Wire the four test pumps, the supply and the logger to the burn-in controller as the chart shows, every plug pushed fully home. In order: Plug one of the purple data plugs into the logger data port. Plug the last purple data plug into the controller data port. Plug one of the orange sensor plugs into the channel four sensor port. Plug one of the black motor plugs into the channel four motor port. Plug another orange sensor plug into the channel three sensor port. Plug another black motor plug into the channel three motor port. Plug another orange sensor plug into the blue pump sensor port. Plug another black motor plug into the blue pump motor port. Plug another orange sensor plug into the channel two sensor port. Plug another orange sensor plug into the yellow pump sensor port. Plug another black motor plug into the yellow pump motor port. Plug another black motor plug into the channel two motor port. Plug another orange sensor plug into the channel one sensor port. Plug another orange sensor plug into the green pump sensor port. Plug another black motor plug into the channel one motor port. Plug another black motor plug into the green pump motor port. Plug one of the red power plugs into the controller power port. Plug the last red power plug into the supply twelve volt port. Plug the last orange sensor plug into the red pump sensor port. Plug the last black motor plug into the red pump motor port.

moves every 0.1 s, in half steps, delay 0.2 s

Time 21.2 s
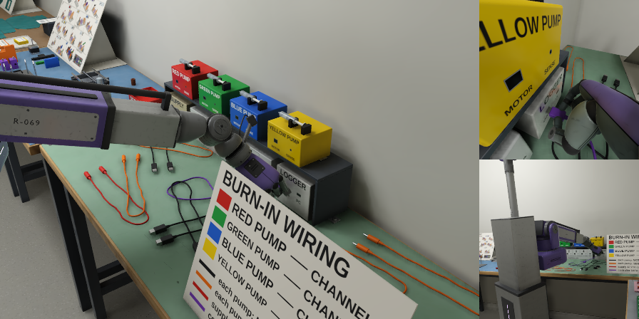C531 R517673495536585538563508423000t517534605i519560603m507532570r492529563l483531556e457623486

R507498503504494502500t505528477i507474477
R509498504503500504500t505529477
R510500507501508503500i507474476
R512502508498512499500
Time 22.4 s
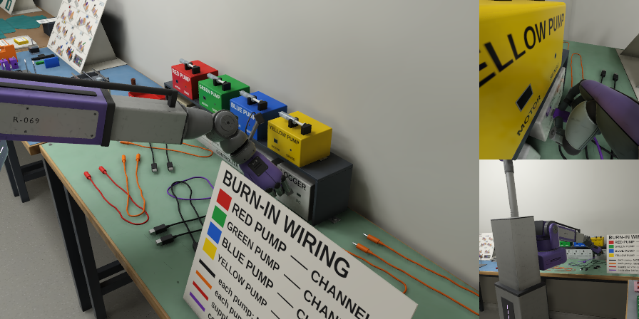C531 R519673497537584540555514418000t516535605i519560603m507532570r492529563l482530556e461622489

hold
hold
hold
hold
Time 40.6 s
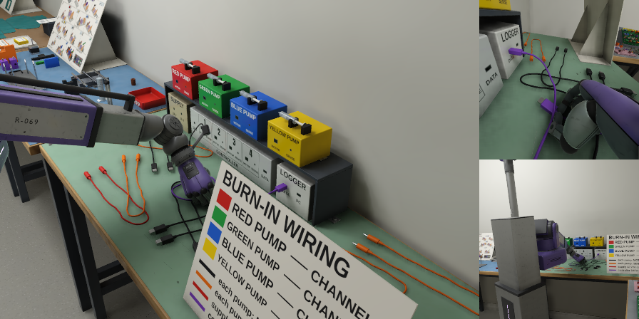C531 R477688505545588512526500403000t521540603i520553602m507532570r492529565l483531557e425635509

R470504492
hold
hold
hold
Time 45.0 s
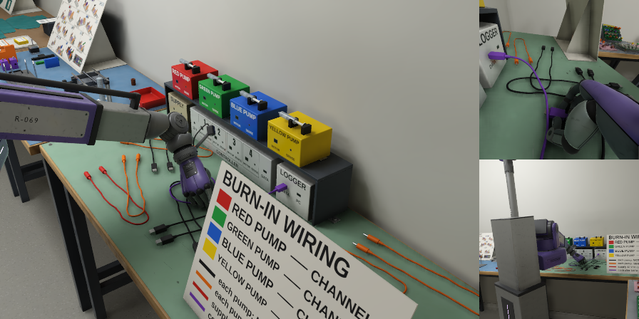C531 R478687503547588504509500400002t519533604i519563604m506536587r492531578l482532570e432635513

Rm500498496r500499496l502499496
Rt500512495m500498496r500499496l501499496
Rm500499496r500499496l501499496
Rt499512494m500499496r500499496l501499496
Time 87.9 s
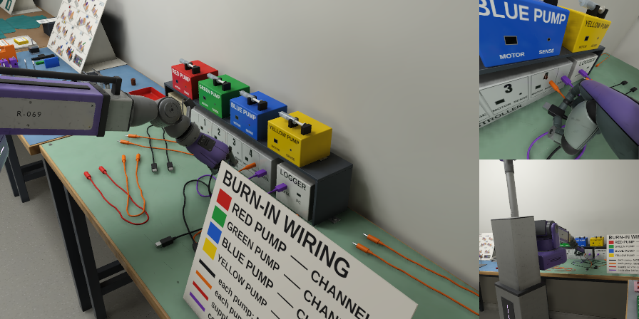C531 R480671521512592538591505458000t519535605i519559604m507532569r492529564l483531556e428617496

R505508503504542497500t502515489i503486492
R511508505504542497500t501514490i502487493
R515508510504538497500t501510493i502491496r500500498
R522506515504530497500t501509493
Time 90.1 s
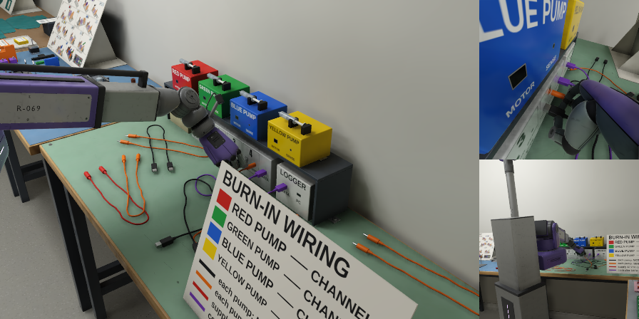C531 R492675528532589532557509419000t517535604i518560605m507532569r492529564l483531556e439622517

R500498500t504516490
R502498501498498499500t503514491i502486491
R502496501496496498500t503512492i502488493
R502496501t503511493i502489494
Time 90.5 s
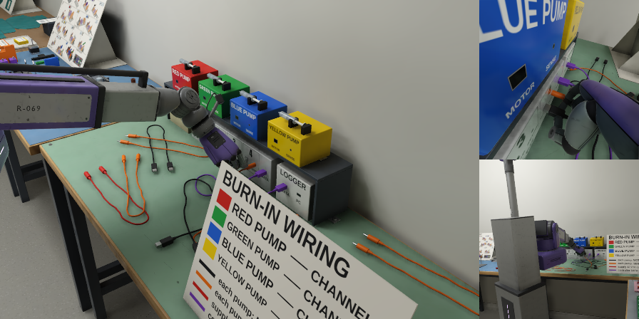C531 R492675528532589532558509419000t518535604i519560604m507532569r492529564l483531556e439622517

R502494501t503510494i502490495
hold
R504496502t503509494i502490495
Ri502491495
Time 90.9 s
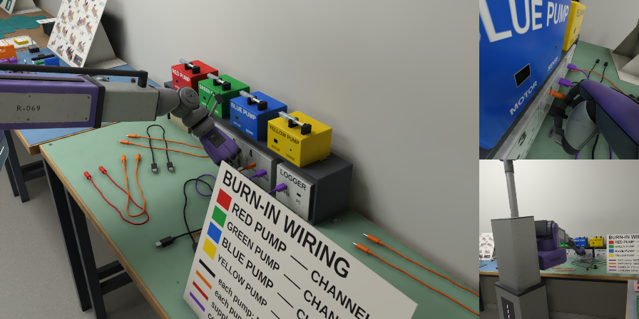C531 R492674528532590531559507420000t518535604i518560605m507532569r492529564l483531556e439622517

Rt502508495
hold
hold
hold
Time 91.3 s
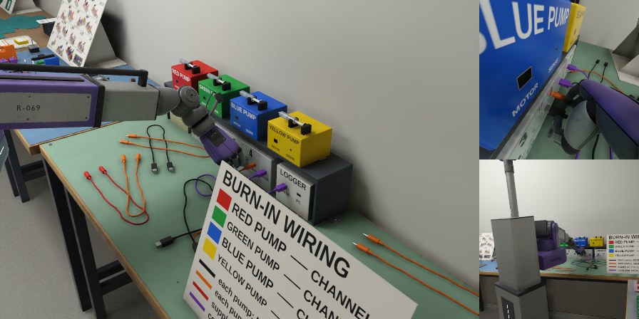C531 R492674528532590531559507419000t519535604i519560605m507532569r492529564l483531556e439621518

R504500502503500499500t502515490i503484489m500501503r499501500l501500503
R505500503507502499500t504525482i506476480r499501501
R507500503t504529477i507473475r500500499
R508498506504500497500m500500499l500500501
R508498506500500496500t505529476
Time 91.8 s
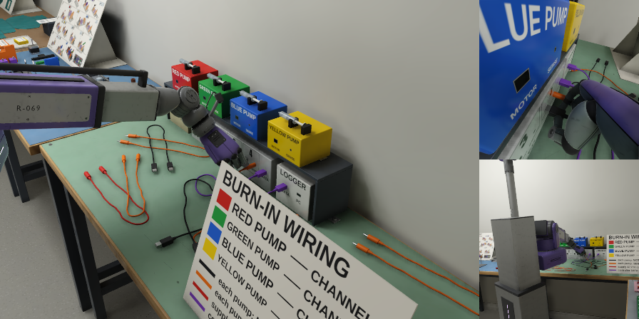C531 R492674529533589533558509419000t518535604i519559604m507533572r492529565l483531558e439621517

R510500507497500492500t506529476l501500500
R512500508499502493500
R514500509504504497500
R515502510510506503500t506528478i508472474
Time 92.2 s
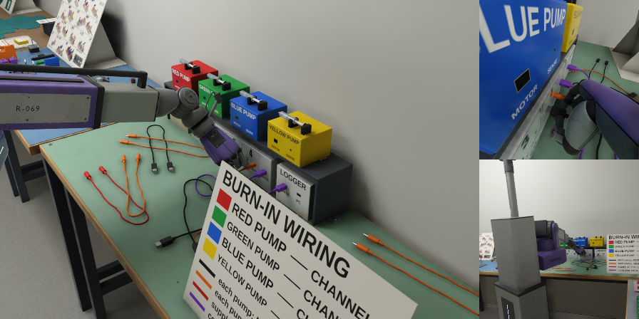C531 R493674529536587533558507419000t516536603i519561604m507533571r492529564l483531557e438622517

R515502510511506505500
R515502510511506505500
R515504510
R517504510502502501500
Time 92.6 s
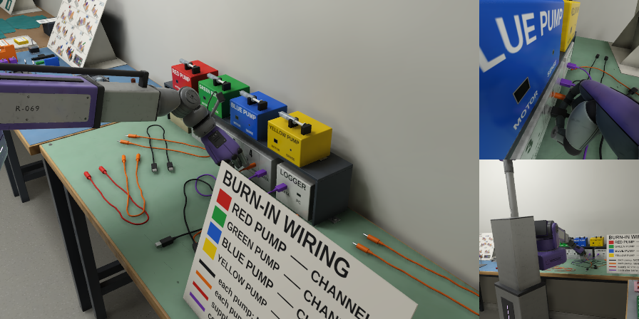C531 R494674530536586536554512417000t514537603i519561604m507533570r492529564l483531557e440622518

R517506510497500501500
R517506510
hold
hold
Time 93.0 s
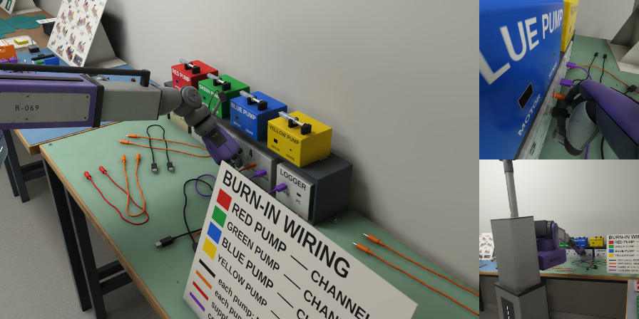C531 R494673530537586536552513416000t513537603i518561604m507533570r492529564l483531557e441622518

R505502503496494498500
R497498496493490497500t509527480
R495498496493490497500t507520486i505477483m500500503r499500502l500500502
Rt504507496i501492495m500501505r499501507l500500505
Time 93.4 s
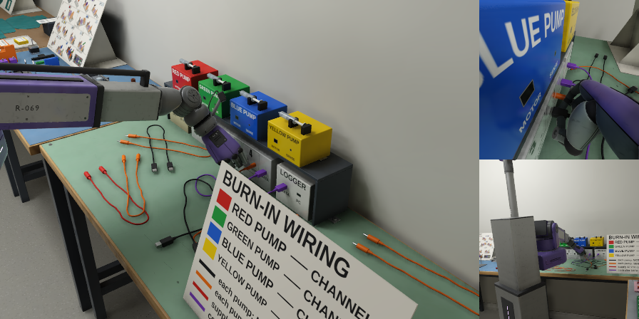C531 R494673530537586535554511416000t514537603i518561604m507533570r492529564l483531557e440622519

Rt503494501i499504501m500503514r499502512l500501511
Rt502491501i499506501l500501507
Rt502491501i499506501r500502506l500501504
Rt501495500i499505501l500501502
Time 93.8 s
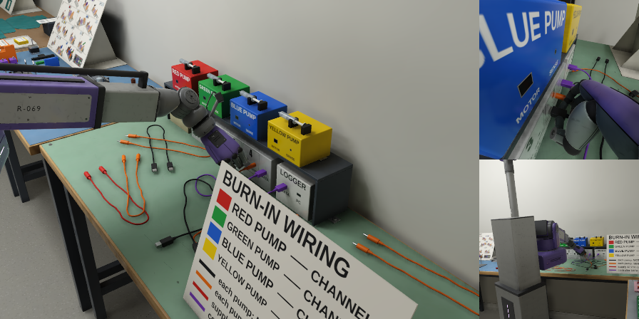C531 R494673530537586534556509418000t516534604i518563604m507534580r492530574l483531565e439622518

Rt501500500m499501503l500501505
Rt500501500
Rl500501502
hold
hold
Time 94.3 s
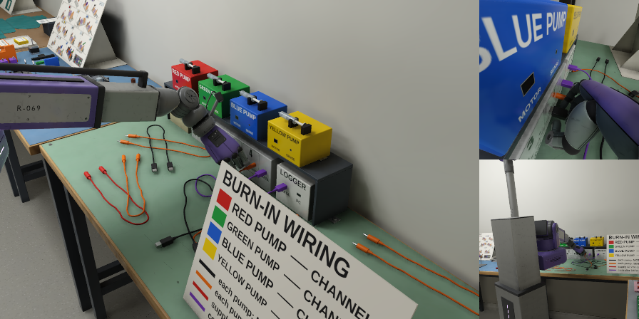C531 R494673530537586534557508418008t517528604i518567605m506536587r492532578l482532570e439622518

R492502489499498502500l500500501
R482504482496498503500i499503502
R477506478496498503500
R480504482496498503500i500500501
R488502488497498501500
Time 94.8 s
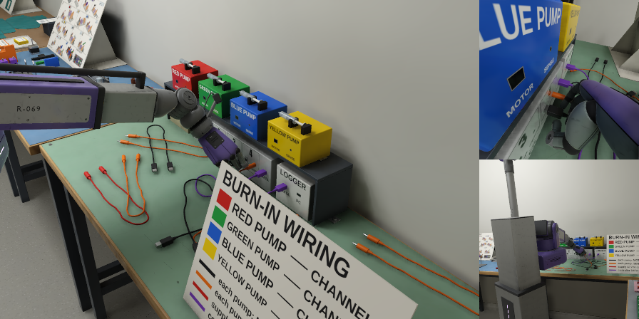C531 R492674528536587533557507418009t517528604i517568606m506536587r492532578l482532570e437622517

Ri500499499
hold
Rt500502500i500498499
Rt500505500i501495499
hold
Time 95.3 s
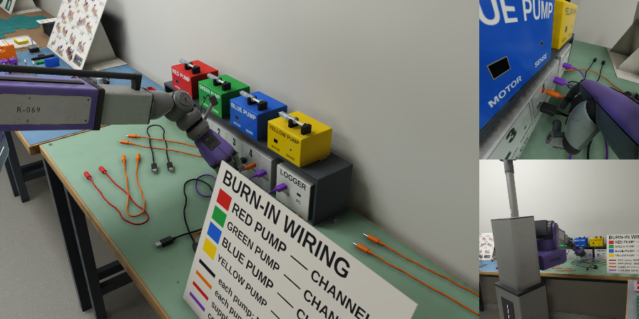C531 R490675526535588532558506419009t517528604i518568605m506536587r492532578l482532570e435623515

Ri501495499
Ri500495499
Rt500501500i500495499
Rt500502500i500496499
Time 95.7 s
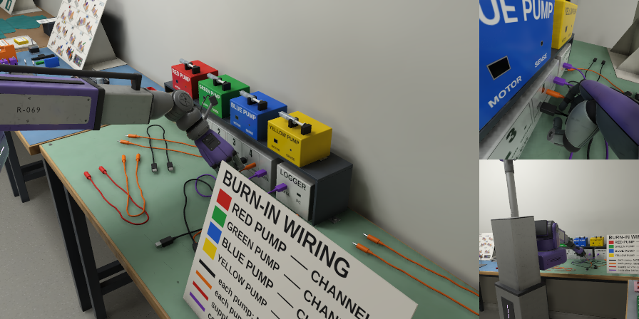C531 R490675526535588532558506419001t517533604i519562604m506536587r492532578l482532570e435623515

Rt500503500i501496499
Rt500504500i501496499
Rt500504500i501496499
Rt500504500i500499500
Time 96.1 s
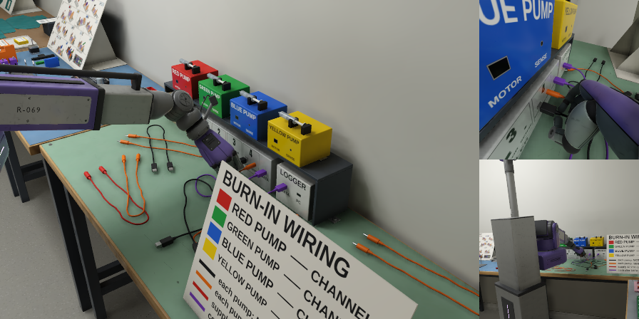C531 R490675526535588532558506419000t517536604i519557603m506536587r492532578l482532570e435623515

Rt500502498i500497499m500500499
Rt501508494i501491494m501499496r500499496l501499498
Rt502513490i503486490m501498496l501499496
Rt502516490i501485489m500498496r500499496l502499496
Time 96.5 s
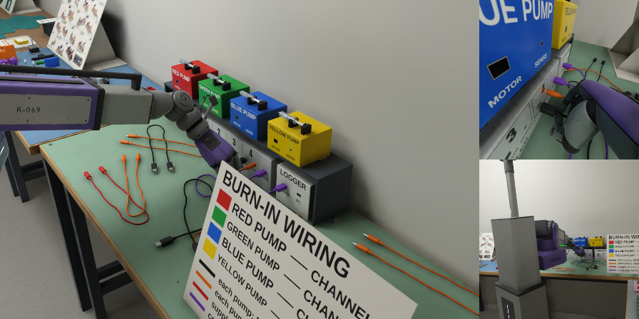C531 R490675526535588532558506419000t517538604i520555603m506536586r492532578l482532570e435623515

Ri500486490m500498496r500499496l502499496
Rm500498496r500499496l502500496
Rt503516490m500499496r500499496l501499496
Rm500499496r500499496l501499496
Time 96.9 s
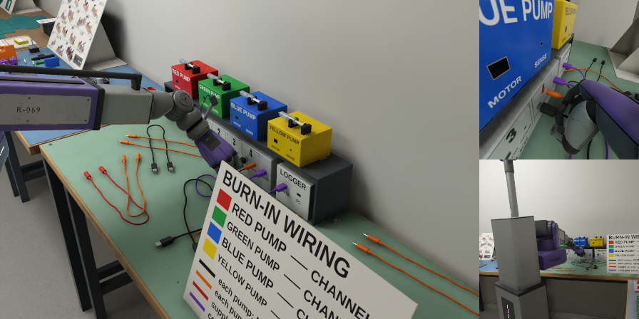C531 R490675526535588532558506419000t517539604i520553602m506534581r492530573l483531565e435623515

Rt503516489i503486489m500499496r500499496l500500497
Rm500499496r500499496l500500498
Rm500499496r500499496l500500498
Rm500500496r500500496l500501498
R500500500
R502500501502502501500m500500497r500500497
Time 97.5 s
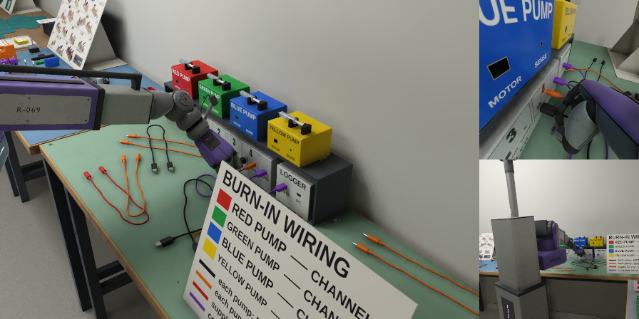C531 R490675526535588532558506419000t517539604i520553602m507532574r492528567l483530558e435623515

R504500502504504502500
hold
R505500503503502504500
R507500503503502504500
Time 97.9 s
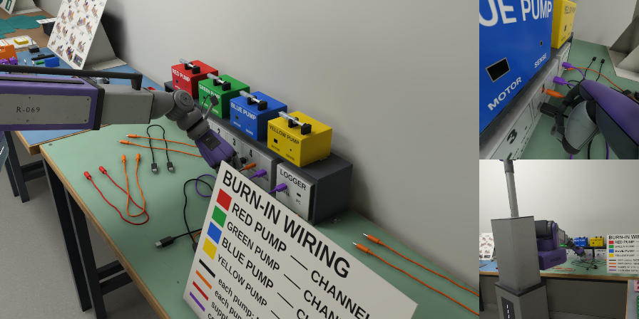C531 R490675526535588532556508418000t517539604i520553602m507532570r492529565l483531557e435623515

R507500503504504502500
R508500506502504501500
hold
R510500507501502503500
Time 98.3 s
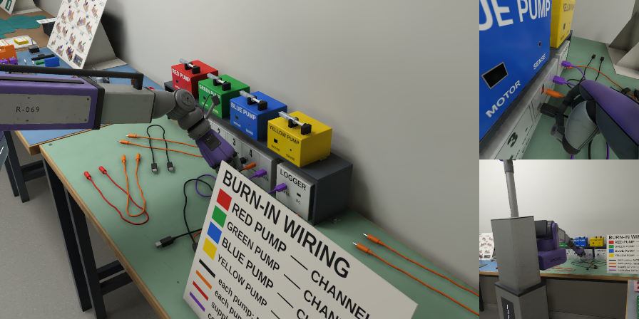C531 R490675526535588533554510417000t517539604i520553602m507532570r492529565l483531557e436622515

R512500508
R512500508
R512500508502500501500
R513500511
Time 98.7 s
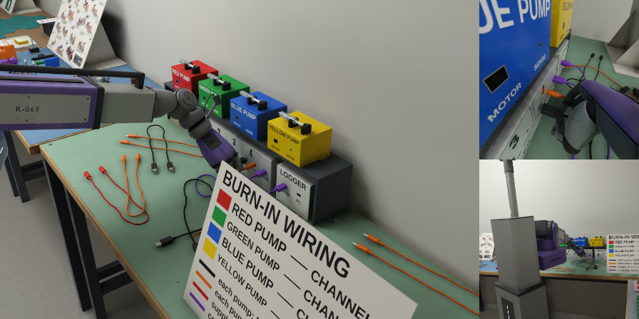C531 R490675527535588533553511416000t516539603i520553602m507532570r492529565l483531557e437622516

R515500511
hold
hold
hold
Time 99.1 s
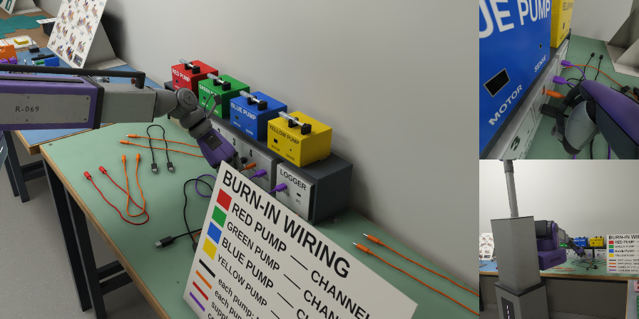C531 R491674527535587534553512416000t516539603i520553602m507532570r492529565l483531557e438622516

hold
hold
R504500502496494498500
R498498499493490497500t504515490i503487491m500501500r499500498
R496498498t503510494i502493495m500501503r499500502l500500502
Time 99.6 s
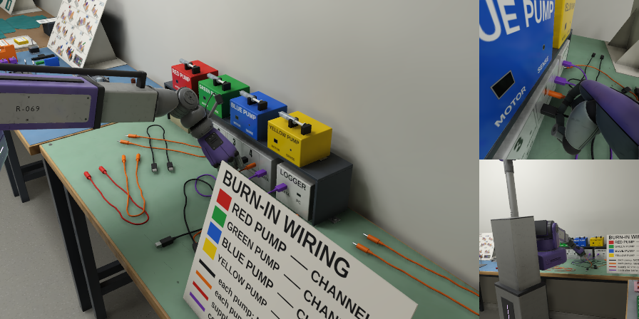C531 R491674527535587534553512416000t516539603i520553601m507532570r492529565l483531557e438622517

Rt501499499i499504501m500501507r500500503l500500508
Rt501491501i498513503m500503513r500501509l500500509
Rt501489502i498513503m500502508
Rt501490502i498510502l500501504
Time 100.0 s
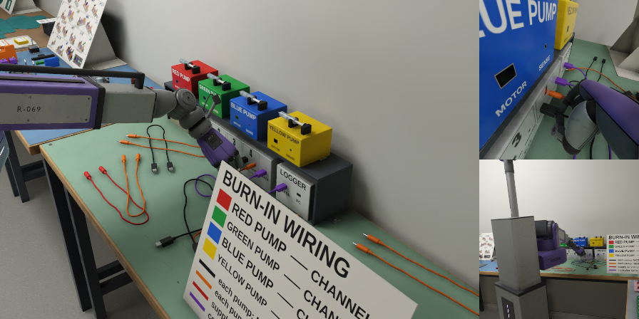C531 R491674527535588533556508418000t517538603i519556602m507533575r492529568l483531561e437622516

Rt500496500i499504501m500501503r499501503l500501502
Rt500500499i500501500r499501503l500501502
Rm499501503l500501502
Rm499501503r500501502l500501502
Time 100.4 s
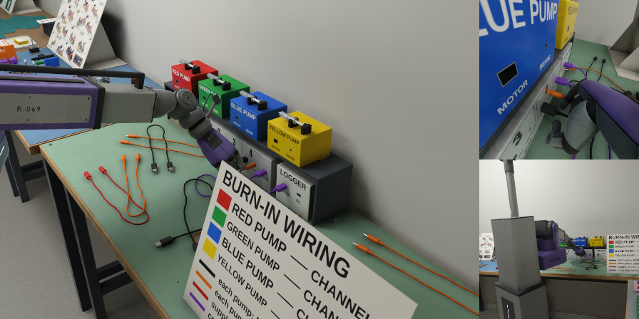C531 R491674527535588533556508418008t517528605i518567605m507535583r491530575l482531567e437622516

Rl500501502
Rm500501502
hold
Rl500500501
R499500497498498499500
R499500497498496499500
R499500497498496499500t500503500i500497500l500500501
Rt500505500i500496500
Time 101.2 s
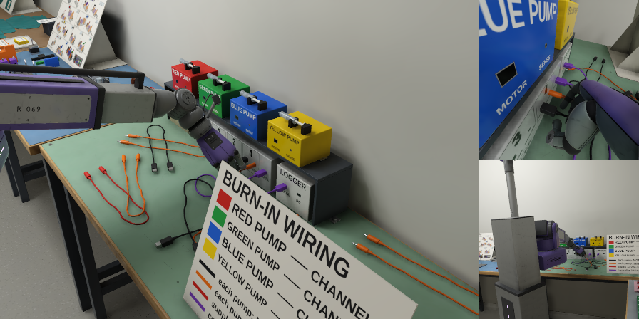C531 R491674527535588532557508418008t517529604i518567605m506536587r491531578l482533569e437622516

Ri500496500
Ri500496500
Ri501495499
Rt500502500i501495499
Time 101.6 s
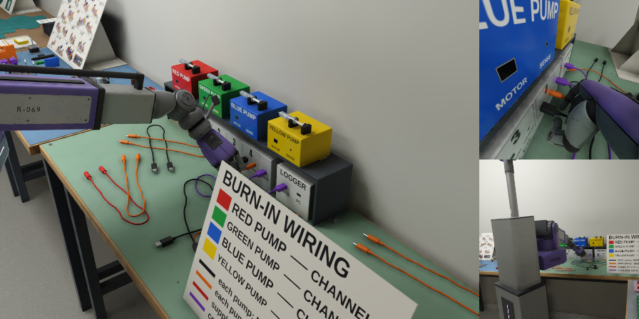C531 R491675527534588532558507419002t517533604i518563605m506536587r491531578l482532570e436623516

Rt500502500i501495499
Rt500503500i500495499
Rt500503500i500495499
Rt500503500i500501500
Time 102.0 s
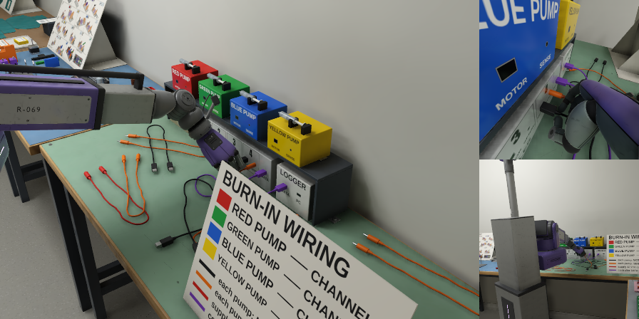C531 R491675527534588532558507419000t517536604i519557604m506536587r491531578l481532570e436623516

Ri500501500
Rt501504497i501493496m500499499r500500498l501500499
Rt502510493i503487492m500498496r500499496l501499497
Rt502514490i504484488m500498496r500499496l502499496
Rt502515490m500498496r500499496l502499496
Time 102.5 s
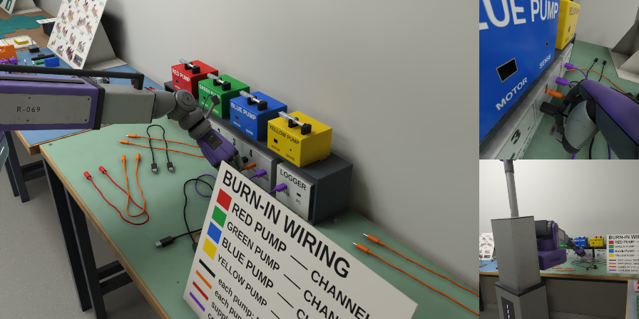C531 R491675527534588532558507419000t518539604i519555603m506536586r491531577l482532569e436623516

Rm500498496r500499496l502500496
Rm500499496r500499496l501499496
Rm500499496r500499496l501499496
Rm500499496r500499496l500499496
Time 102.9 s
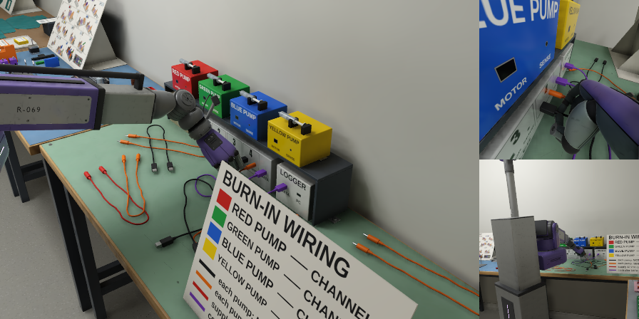C531 R491675527534588532558507419000t518539603i519554603m506534581r492530573l483531564e436623516

Rm500499496r500499496
Rm500499496r500499496l500500498
Rm500499496r500500496l501501498
hold
R502498501502502501500m500500497r500500497l500501499
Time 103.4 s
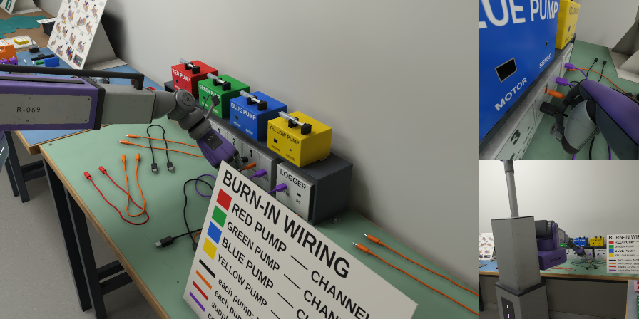C531 R491675527534588532558507419000t518539603i519554603m507532574r492528567l483530558e436623516

R504498502502504501500
R504498502502504501500
R505498503504504502500m500501498r500501497
R505500503
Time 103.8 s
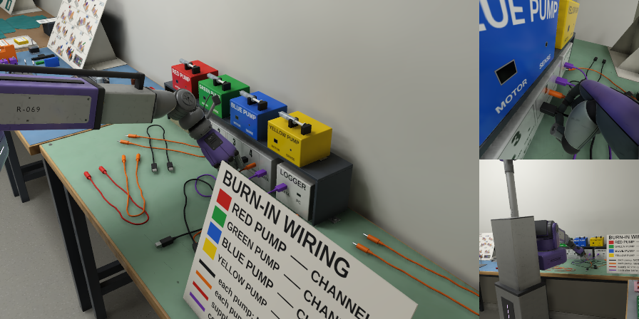C531 R491675527535588532557508418000t517540603i520554603m507532571r492528565l483531556e437623516

R507500503504504502500
R508500506
R508500506504504502500
R510500507
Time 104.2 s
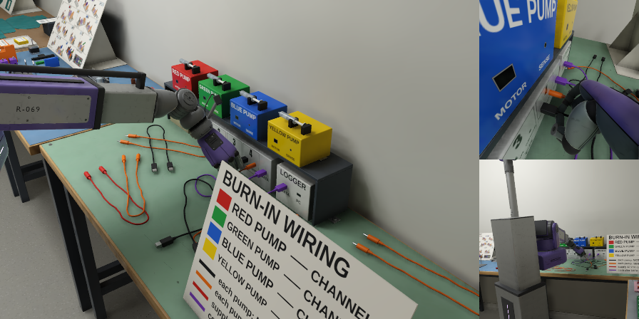C531 R491675527535588533554510417000t516540602i520554602m507533570r492529564l483531556e438622517

R512500508503502504500
R512500508501502503500
R514500509
R514500509500500500500
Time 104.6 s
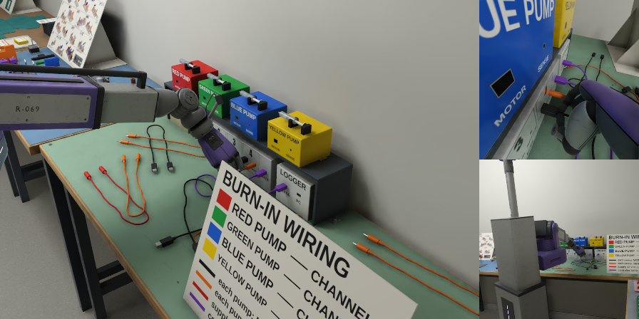C531 R491675527534588534552512416000t516540602i520554602m507533570r492529564l483531556e438622517

hold
hold
R504498502496494498500
R495498496493488497500t503514492i503486490r500500499
Rt503508495i502492494m500500503r500500503l501499504
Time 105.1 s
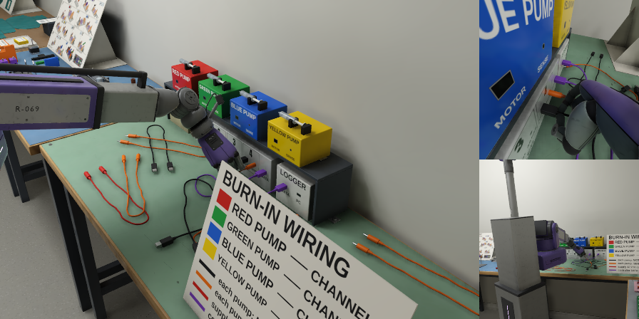C531 R491675527535587534552512415000t516540602i520554602m507533570r492529564l483531556e439622517

R497498496496494500500t501498501i499503500m500501510r500499506l500500510
Rt499491502i498512503m500501513r499501508l499501512
Rt500489503i498512503m500503512r499501506l499501507
Rt501491502i499510502
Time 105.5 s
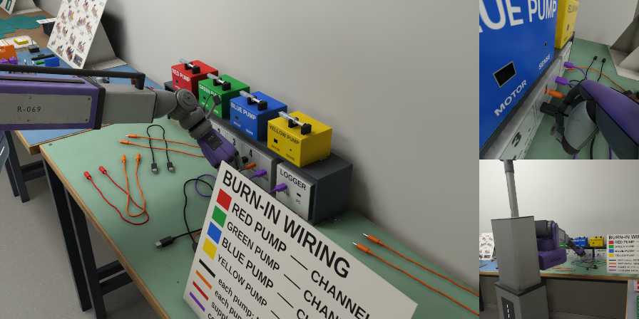C531 R491675527534588533557508418000t517536603i519559603m507533579r492529571l482531564e437622516

Rt501496500i500504501r500501503l500501502
Rt500499499i499503501m499501502r500501503l500501502
Rr500501503l500501502
Rt500501499r500501502l501501502
R499500497l501500503
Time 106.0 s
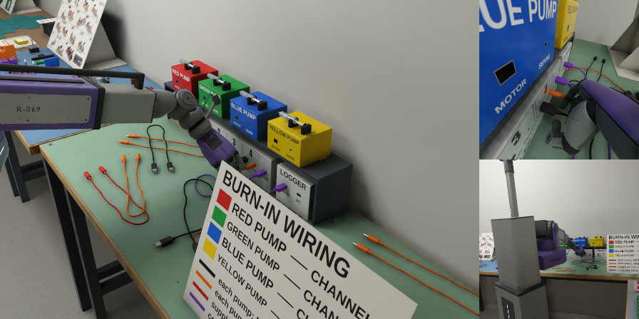C531 R491675527534588533557508418008t518528604i518566605m506536586r492531576l481532568e437622516

Rl500500501
Rl500500501
Ri500503500
R492490494m500501501
R477472487500498500500
R463462489500488500500
R450464503502474501500i500498500
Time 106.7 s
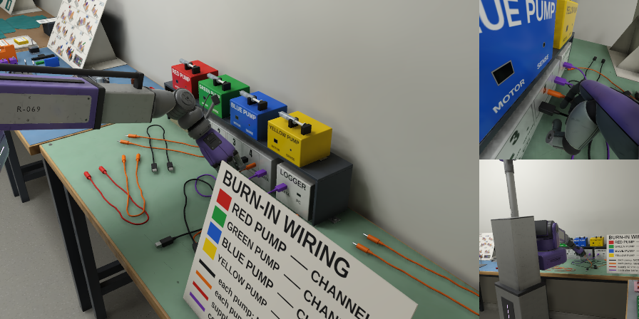C531 R490674526534588532557508418008t518529604i518568605m506536587r492531578l482532570e436622516

R449478518502464501500
R456490528502460501500
R464498534500458500500
R467502537502458501500t500503499i500497499m500499498r500500499l501500500
